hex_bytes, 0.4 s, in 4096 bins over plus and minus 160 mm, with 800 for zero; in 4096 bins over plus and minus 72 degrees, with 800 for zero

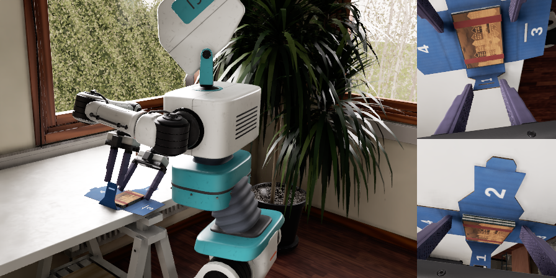R -267 676 1604, -42 69 -59, 82 0 -58, 126. L -325 598 1518, -21 93 -30, 82 0 -57, 49. Base. Camera 695, 1 28 96, 100 -2 0

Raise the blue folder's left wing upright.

80080080080080080004C8038087FC8027FB8004DF800800800
